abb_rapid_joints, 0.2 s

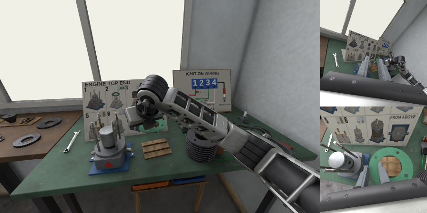R joints 74 11 -58 97 -134 97 44, 522 24 152, 54 21 -81, 39 -92 3, 26. L joints 2 60 64 129 -72 77 19, 331 339 359, 83 -53 -15, -47 -82 32, 26. Torso joints 351. Base. Head -6 24. Camera 132 -9 408, 91 -9 -41, -10 -100 0
T_ROB_R: MoveAbsJ [73.8,10.9,-57.8,97.1,-133.6,97.4,44.3], vmax, fine, tool0;
T_ROB_R: g_MoveTo 25.9;
T_ROB_L: MoveAbsJ [2.1,59.7,63.9,129.4,-72.3,77.3,19.0], vmax, fine, tool0;
T_ROB_L: g_MoveTo 25.7;
Set_torso [351.3];
Set_base [0.0,0.0,0.0];
Set_head [-5.7,24.5];

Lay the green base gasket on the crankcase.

T_ROB_R: MoveAbsJ [77.4,9.0,-53.8,95.5,-125.5,100.5,36.0], vmax, fine, tool0;
T_ROB_R: g_MoveTo 19.9;
T_ROB_L: MoveAbsJ [0.7,59.1,58.3,128.3,-70.9,73.8,22.1], vmax, fine, tool0;
Set_torso [352.6];
